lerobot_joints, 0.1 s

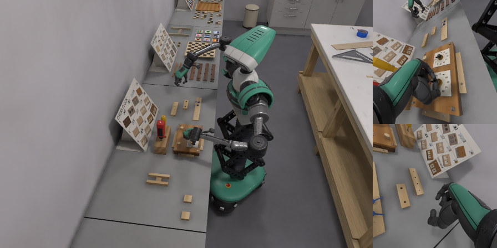R joints 95 101 -90 135 83 -54 11, 390 -300 995, 1 -1 -100, 90 43 0, 16, tips 17 25 107, 17 69 108, 6 43 74, -10 41 66, -22 39 60. L joints 51 73 -53 111 112 -63 -58, 409 209 922, -1 -9 -100, -11 99 -9, 2, tips 17 -33 106, 18 -57 108, 7 -43 69, -10 -41 61, -21 -40 55. Torso joints 269. Base. Camera 661 1355 2155, -14 -72 -68, -98 18 1
{"right_j1.pos": 95.4, "right_j2.pos": 101.0, "right_j3.pos": -89.5, "right_j4.pos": 134.9, "right_j5.pos": 82.9, "right_j6.pos": -53.7, "right_j7.pos": 10.8, "right_grip.pos": 17, "right_thumb_x.pos": 16.6, "right_thumb_y.pos": 24.8, "right_thumb_z.pos": 106.7, "right_index_x.pos": 17.3, "right_index_y.pos": 69.2, "right_index_z.pos": 107.7, "right_middle_x.pos": 6.5, "right_middle_y.pos": 43.2, "right_middle_z.pos": 73.8, "right_ring_x.pos": -9.6, "right_ring_y.pos": 40.6, "right_ring_z.pos": 65.7, "right_little_x.pos": -21.6, "right_little_y.pos": 39.4, "right_little_z.pos": 59.7, "left_j1.pos": 51.0, "left_j2.pos": 73.1, "left_j3.pos": -53.5, "left_j4.pos": 111.4, "left_j5.pos": 111.7, "left_j6.pos": -63.0, "left_j7.pos": -57.8, "left_grip.pos": 2, "left_thumb_x.pos": 17.0, "left_thumb_y.pos": -33.2, "left_thumb_z.pos": 106.0, "left_index_x.pos": 18.5, "left_index_y.pos": -57.2, "left_index_z.pos": 108.2, "left_middle_x.pos": 6.7, "left_middle_y.pos": -43.2, "left_middle_z.pos": 69.3, "left_ring_x.pos": -9.6, "left_ring_y.pos": -41.3, "left_ring_z.pos": 61.2, "left_little_x.pos": -21.2, "left_little_y.pos": -39.6, "left_little_z.pos": 55.3, "t1.pos": 269.0, "forward.pos": 0.0, "left.pos": 0.0, "turn_left.pos": 0.0}

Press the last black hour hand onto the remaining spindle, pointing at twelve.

{"right_j1.pos": 95.4, "right_j2.pos": 101.0, "right_j3.pos": -89.5, "right_j4.pos": 134.9, "right_j5.pos": 82.9, "right_j6.pos": -53.7, "right_j7.pos": 10.8, "right_grip.pos": 17, "right_thumb_x.pos": 16.6, "right_thumb_y.pos": 24.9, "right_thumb_z.pos": 106.7, "right_index_x.pos": 17.2, "right_index_y.pos": 69.3, "right_index_z.pos": 107.7, "right_middle_x.pos": 6.5, "right_middle_y.pos": 44.0, "right_middle_z.pos": 73.1, "right_ring_x.pos": -9.6, "right_ring_y.pos": 40.4, "right_ring_z.pos": 65.1, "right_little_x.pos": -21.4, "right_little_y.pos": 39.4, "right_little_z.pos": 59.8, "left_j1.pos": 50.4, "left_j2.pos": 72.9, "left_j3.pos": -53.8, "left_j4.pos": 111.1, "left_j5.pos": 111.3, "left_j6.pos": -62.5, "left_j7.pos": -58.3, "left_grip.pos": 0, "left_thumb_x.pos": 17.0, "left_thumb_y.pos": -33.9, "left_thumb_z.pos": 105.4, "left_index_x.pos": 18.9, "left_index_y.pos": -54.5, "left_index_z.pos": 107.0, "left_middle_x.pos": 6.6, "left_middle_y.pos": -43.2, "left_middle_z.pos": 69.2, "left_ring_x.pos": -9.6, "left_ring_y.pos": -41.4, "left_ring_z.pos": 61.2, "left_little_x.pos": -21.0, "left_little_y.pos": -39.6, "left_little_z.pos": 55.1, "t1.pos": 269.0, "forward.pos": 0.0, "left.pos": 0.2, "turn_left.pos": 0.0}
